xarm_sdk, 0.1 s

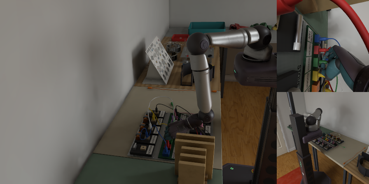R 464 266 38, 59 -36 -72, 62 78 12, 1, tips 15 35 107, 18 57 109, 7 45 63, -10 43 56, -22 42 51. Base. Camera 279 1360 885, 25 -85 -46, -97 -25 -6
arm.set_servo_cartesian([464.4, 266.3, 38.1, 170.4, 42.8, 134.9])
arm.set_gripper_position(10)
arm.move_thumb(15.3, 34.8, 106.6)
arm.move_index(18.2, 57.2, 109.4)
arm.move_middle(6.5, 44.6, 62.8)
arm.move_ring(-10.0, 43.4, 56.2)
arm.move_little(-21.6, 41.7, 51.2)
base.move(0.0, 0.0, 0.0)

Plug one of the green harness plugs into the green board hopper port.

arm.set_servo_cartesian([463.1, 266.7, 35.7, 172.2, 44.3, 136.6])
arm.set_gripper_position(2)
arm.move_thumb(21.2, 60.8, 87.4)
arm.move_index(25.3, 29.7, 86.2)
arm.move_middle(6.5, 44.6, 62.7)
arm.move_ring(-10.1, 43.5, 55.9)
arm.move_little(-21.3, 40.9, 52.1)
base.move(0.2, 0.0, 0.0)
